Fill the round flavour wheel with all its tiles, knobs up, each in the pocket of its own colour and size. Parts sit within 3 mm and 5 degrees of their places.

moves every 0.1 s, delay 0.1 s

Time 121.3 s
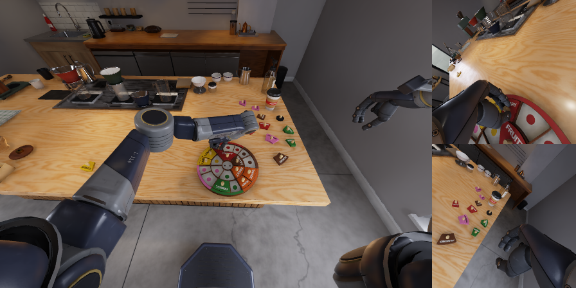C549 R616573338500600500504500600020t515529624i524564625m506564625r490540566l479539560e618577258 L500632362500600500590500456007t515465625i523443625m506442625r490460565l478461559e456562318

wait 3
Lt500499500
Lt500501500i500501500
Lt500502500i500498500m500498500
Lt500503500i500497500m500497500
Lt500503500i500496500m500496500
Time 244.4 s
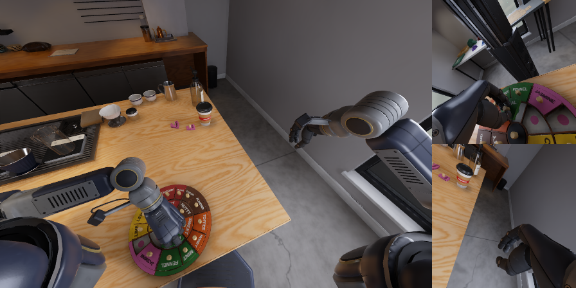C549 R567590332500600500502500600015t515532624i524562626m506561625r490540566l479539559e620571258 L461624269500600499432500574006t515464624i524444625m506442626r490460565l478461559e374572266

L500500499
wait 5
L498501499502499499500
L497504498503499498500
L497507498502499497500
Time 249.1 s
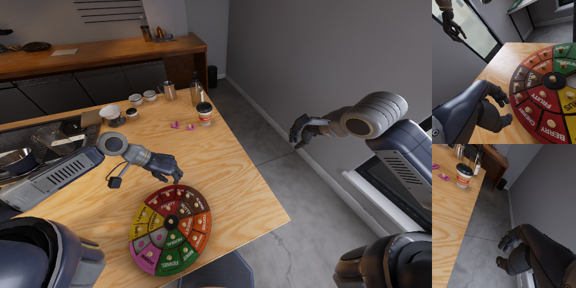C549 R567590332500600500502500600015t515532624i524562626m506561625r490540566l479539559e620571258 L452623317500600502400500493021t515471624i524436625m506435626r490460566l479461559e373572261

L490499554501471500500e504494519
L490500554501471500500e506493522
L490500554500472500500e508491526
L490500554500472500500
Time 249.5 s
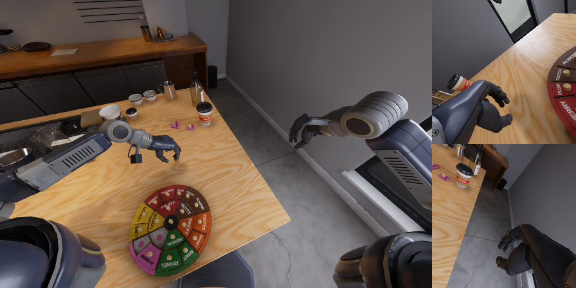C549 R567590332500600500502500600015t515532624i524562626m506561625r490540566l479539559e620571258 L448623342499600501413500450021t515471624i524436625m506435626r490460566l479461559e375570269

L491500554501471500500
L491499554501471500500e515489532
L491499555501471501500
L490500555501471501500
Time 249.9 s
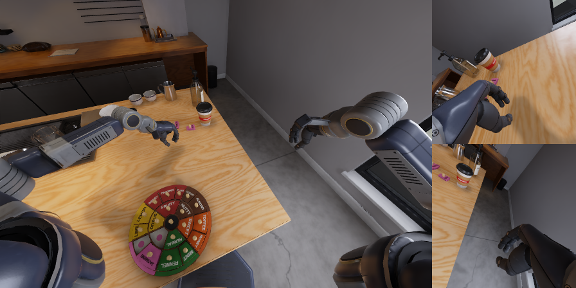C549 R567590332500600500502500600015t515532624i524562626m506561625r490540566l479539559e620571258 L443623366500600500443500418021t515471624i524436625m506435626r490460566l479461559e380566282

L490500554501471500500e525493534
L491501554501472500500e530493535
L491503554500472500500e538496538
L491506551500471501500
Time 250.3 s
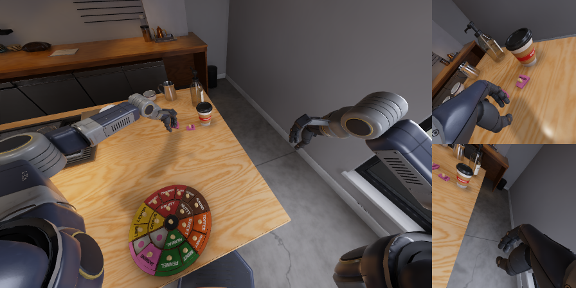C549 R567590332500600500502500600015t515532624i524562626m506561625r490540566l479539559e620571258 L439624391500600500484500401021t515471624i524436625m506435626r490460566l479461559e391563297

L492508546501472501500
L494507533501480501500
L497504518501488501500
L498502506501494501500
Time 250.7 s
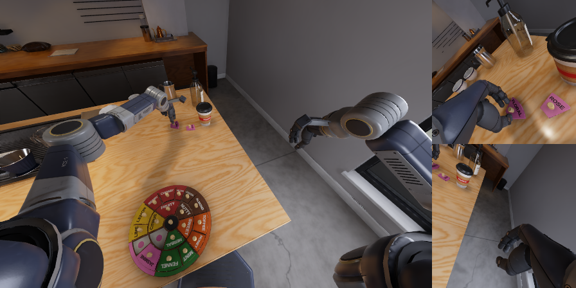C549 R567591332500600500502500600015t515532624i524562626m506561625r490540566l479539559e620571257 L436627409501600499519499402021t515471624i524436625m506435626r490460566l479461559e409564309

L499500500
hold
hold
hold
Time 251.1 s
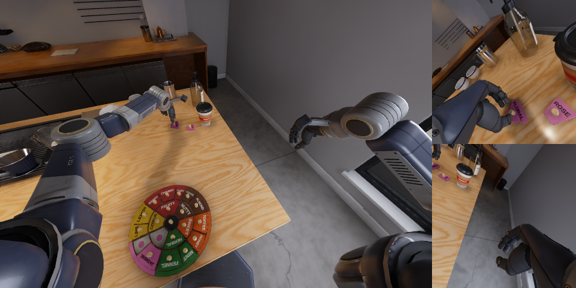C549 R567591332500600500502500600015t515532624i524562626m506561625r490540566l479539559e620571257 L436627410500600500522500403021t515471624i524436625m506435626r490460566l479461559e412564311

L500502498
L499504497
L499508497
L499510498
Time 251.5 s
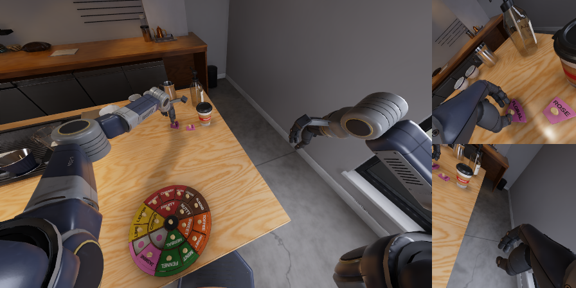C549 R567591332500600500502500600015t515532624i524562626m506561625r490540566l479539559e620571257 L436629410500600500522500402021t515471624i524436625m506435626r490460566l479461559e412565311

L499511498
L500510498
L500507498
L499504499
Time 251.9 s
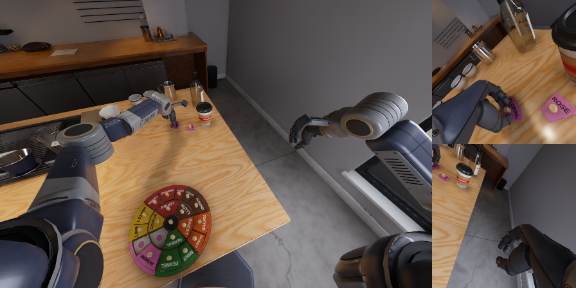C549 R567591332500600500502500600015t515532624i524562626m506561625r490540566l479539559e620571257 L436634409500600500522500402021t515471624i524436625m506435626r490460566l479461559e413567311

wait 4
L500499498
hold
hold
Lt500496500i500504500m500505500
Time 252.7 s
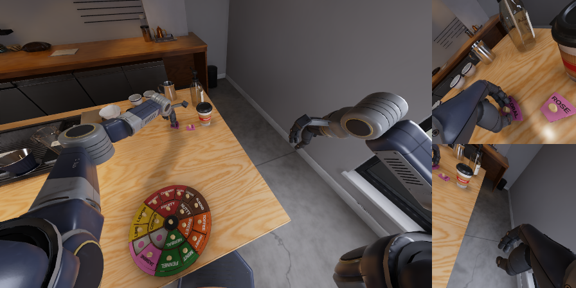C549 R567591332500600500502500600015t515532624i524562626m506561625r490540566l479539559e620571257 L436635410500600500522500402021t515471624i524436625m506435626r490460566l479461559e413568311

Lt500495500i500505500m500506500
Lt500495500i500505500m500506500
L500499498t500495500i500506500m500506500
Lt500495500i500505500m500506500
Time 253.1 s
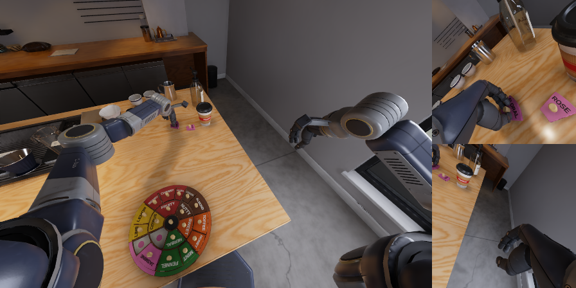C549 R567591332500600500502500600015t515532624i524562626m506561625r490540566l479539559e620571257 L435635410500600500522500402011t515467625i524440625m506441626r490460566l479461559e413568311

Lt500495500i500506500m500506500
Lt500500499i500506500m500500499
Lt500497499i499501499m500502498
Lr500500499
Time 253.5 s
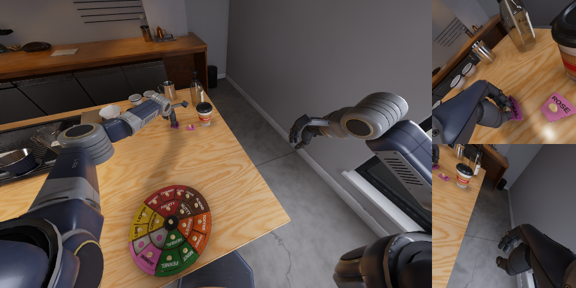C549 R567591332500600500502500600015t515532624i524562626m506561625r490540566l479539559e620571257 L436635409500600500522500402005t515465625i525445626m506444627r490460566l479461559e413568311

L499496499l500500499
L499492498e499494500
L500486498e499490501
L500481499
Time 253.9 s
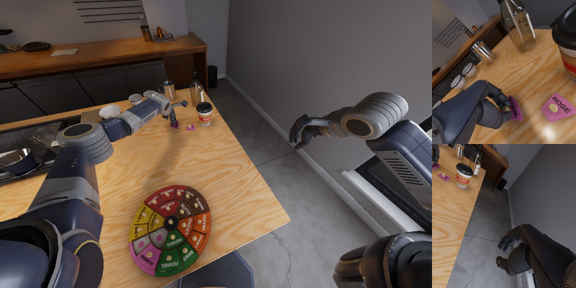C549 R567590332500600500502500600015t515532624i524562626m506561625r490540566l479539559e620571257 L435633409500600500522500402006t515465625i524444625m506444625r490460565l479461559e412567311

L500478499
L500479498
L499485498
L499491499
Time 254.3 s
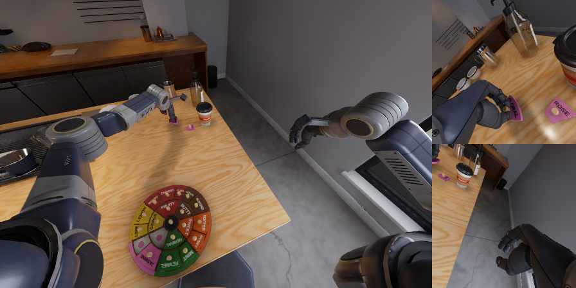C549 R567591332500600500502500600015t515532624i524562626m506561625r490540566l479539559e620571257 L436625409500600500522500402006t515465625i524444625m506444625r490460565l479461558e411562311

L500495499
hold
hold
hold
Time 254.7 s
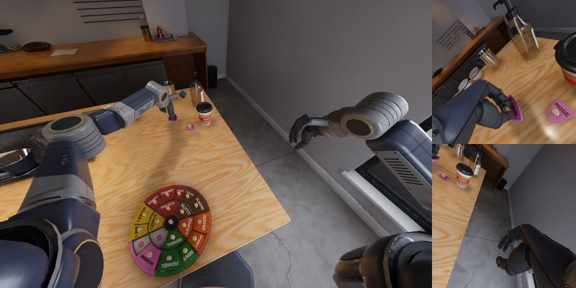C549 R567591332500600500502500600015t515532624i524562626m506561625r490540566l479539559e620571257 L436622409500600500522500402006t515465625i524444625m506444625r490460565l479461558e410561311

L500499491500505500500
L501498481500511500500
L503498465500519500500e466500479
L505499451500526499500e457501468
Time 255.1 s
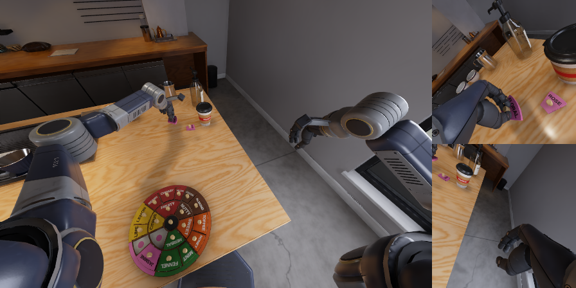C549 R567591332500600500502500600015t515532624i524562626m506561625r490540566l479539559e620571257 L436622404500600500510500401006t515465625i524444625m506444625r490460565l479461558e405561308

L505499442500529499500e457505462
L506499438500530499500e462507460
L507500437499530500500e468508460
L507500438499530500500e474510461
